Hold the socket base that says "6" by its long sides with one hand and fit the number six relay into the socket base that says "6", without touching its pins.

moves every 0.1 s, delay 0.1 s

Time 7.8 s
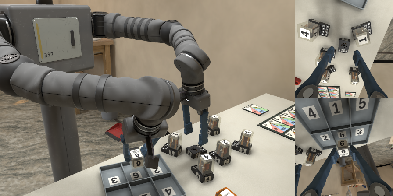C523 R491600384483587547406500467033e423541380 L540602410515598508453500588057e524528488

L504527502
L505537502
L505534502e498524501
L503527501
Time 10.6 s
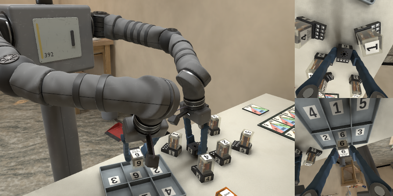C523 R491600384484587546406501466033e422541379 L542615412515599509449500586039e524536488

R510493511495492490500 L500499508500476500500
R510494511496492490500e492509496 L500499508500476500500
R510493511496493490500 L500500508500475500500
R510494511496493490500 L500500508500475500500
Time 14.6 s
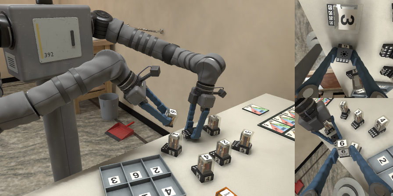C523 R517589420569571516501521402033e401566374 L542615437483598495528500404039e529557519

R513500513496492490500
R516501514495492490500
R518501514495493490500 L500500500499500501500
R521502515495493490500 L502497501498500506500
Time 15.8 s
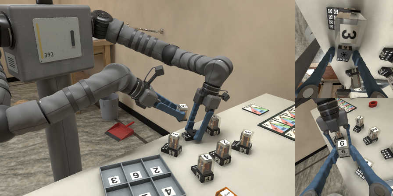C523 R528589429580556522521507403033e403574380 L544616437473596491529500404054e529558520

R518503512497495494500 L507499502497500512500
R525508515496494492500 L510500503495500517500
R524511514497495493500 L509502502494500517460
R519515510498497495500 L506502501495500512460
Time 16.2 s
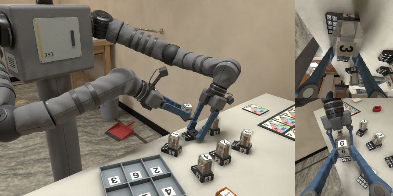C523 R534591433582552524527502404033e406575383 L546616438460591488529500404054e529557518

R515517508499498497500 L503501501497500506460
R512518505 L501500501499500502500
R510518504 L500500500500500500460
R509518503 L500501500501500500490
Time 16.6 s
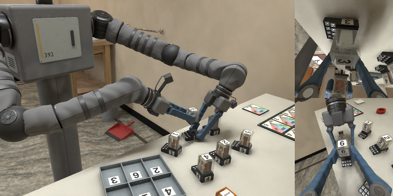C523 R540597436583550526529500404033e409578388 L547616438452586485529499404039e529557515

R508517503 L500500500500500500490
R506512502 L500500500500500500490
hold
hold
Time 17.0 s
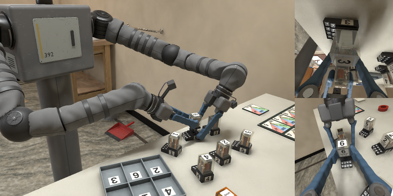C523 R542602436583549526529500404033e410580391 L547616438452587485529500404039e529557515

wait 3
R500501500499500500500
R501503501
R501505501
R501505501
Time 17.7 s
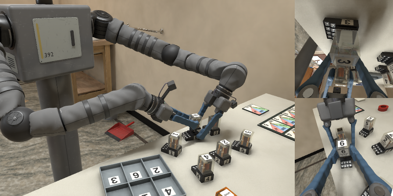C523 R542603437583550525529499404033e410580392 L547616438452587485529500404039e529557515

R500505500
R500506500
R499507500
R500507500
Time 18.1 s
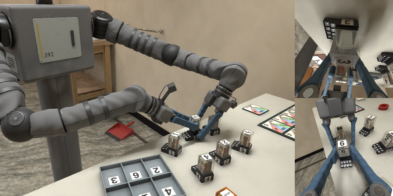C523 R543605437583550525529499404033e410581392 L547616438452587485529500404039e529557515

R500506500
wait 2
R500509500500500501500
R501515499
R501520499500501502500
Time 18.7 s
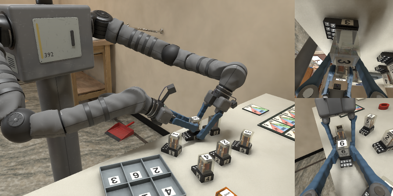C523 R542606437583549525529499404033e410582393 L547616438452587485529499404039e529557515

R501522499500501504500
R501525499500501505500
R501527499
R501526499500501505500
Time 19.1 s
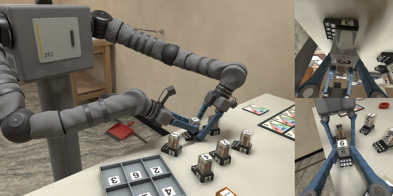C523 R543607437583549525529500404033e410582393 L547616438452586485530499405039e529557515

R501523499
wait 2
R501515499500501503500 L499501500501500500500
R500507499500500501500 L500502500
R500502500500500500500 L500503501
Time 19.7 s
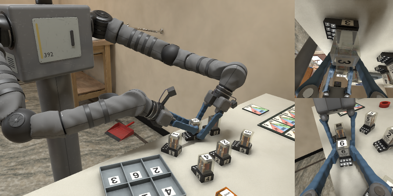C523 R543608437583550525529500404033e410583393 L547616438452587485530499405039e529557515

R500497500 L501504501501500499500
R500496500500500499500
L501504502
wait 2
R500498500500500500500 L500502501501500500500
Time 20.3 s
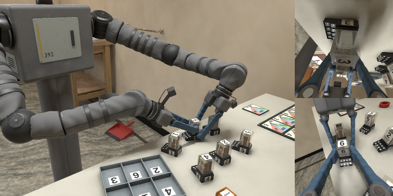C523 R543608437583549525529500404033e410583393 L547616438452587485530500404039e529557515

R500499500500500500520 L499501500501500500515
hold
R500500499 L499501500500500500500
hold
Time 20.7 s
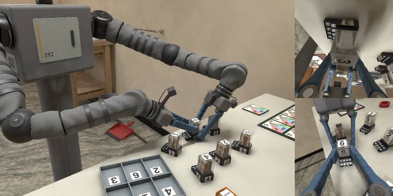C523 R543608437583550525529500404033e410583393 L547616438452587485530500404039e529557515

hold
hold
R498500500 L501498500
R491493498 L505489501
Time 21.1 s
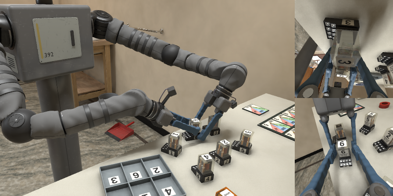C523 R543608437583549525529500404054e410583393 L547616438452587485530500404054e529557515

R482483495 L508477503
R474470495 L507461505
R470459497 L503449507
R469451500 L499441508
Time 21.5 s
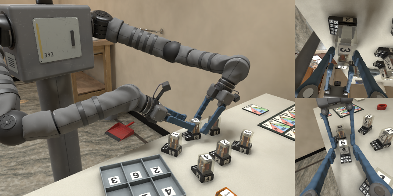C523 R537601435583549525529500404054e406582390 L549608439452587485530500404054e530553516

R470450501 L496441508
R479464501 L496458506
hold
L499495501
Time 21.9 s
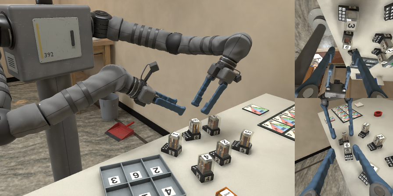C523 R527586435583549525529500404054e402577382 L548590442453587485530499405054e533544521

hold
hold
hold
hold
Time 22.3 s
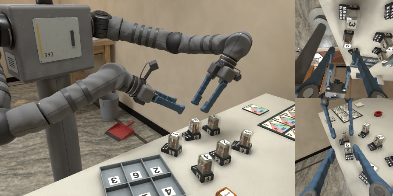C523 R527586436583549525529500404054e402577382 L548589442452587485530500404054e533544521

hold
hold
hold
hold
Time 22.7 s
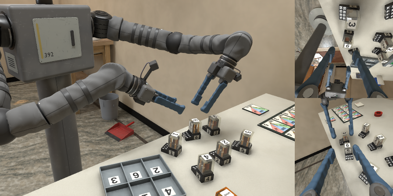C523 R527586436583549525529500404054e402577382 L548589442452587485530500404054e533544521

done
